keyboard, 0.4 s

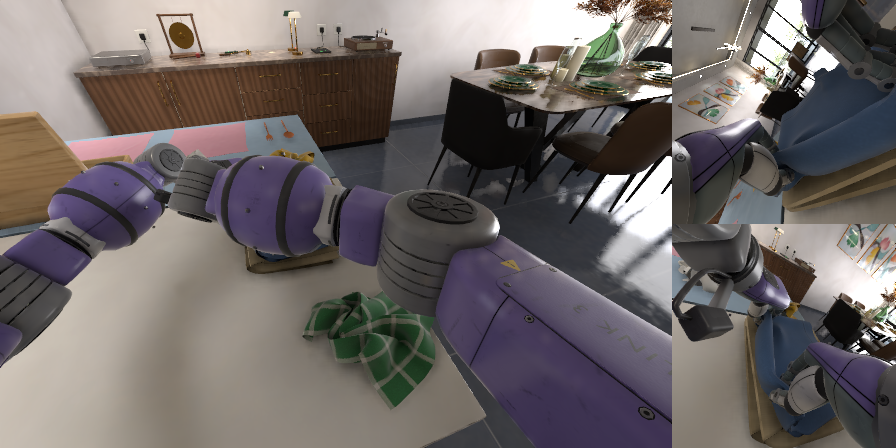R -170 394 389, -8 100 0, 33 2 94, 0, tips 25 45 123, 22 62 127, 4 53 124, -12 50 122. L -230 394 559, -1 90 45, -81 26 -53, 2, tips 19 -44 122, 16 -62 126, 4 -59 126, -13 -54 122. Base. Head 4 42. Camera 1258, 0 67 74, 100 0 0

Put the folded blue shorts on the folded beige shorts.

R> s2 l1 L> s2 x2 thumb 0 1 1 index 0 -1 0
